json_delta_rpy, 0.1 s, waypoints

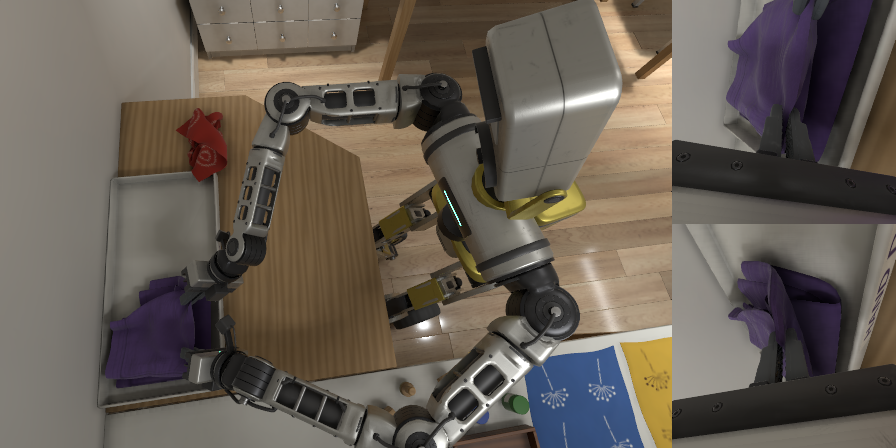R 653 -41 862, 75 14 -64, -66 14 -74, 6. L 676 70 862, 63 -43 -64, -66 14 -74, 7. Base. Camera 448 139 1688, -18 -28 -94, -94 34 8

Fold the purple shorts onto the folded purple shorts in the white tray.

{"right": {"position": {"x": -7.3, "y": 1.1, "z": -3.4}, "rotation": {"roll": 0.0, "pitch": -0.4, "yaw": 0.0}, "grip": 0.04}, "left": {"position": {"x": -6.9, "y": 1.9, "z": -3.4}, "rotation": {"roll": -0.2, "pitch": -0.6, "yaw": 0.1}, "grip": 0.07}, "base": {"forward": 0.4, "left": 0.0, "turn_left": 0.0}}
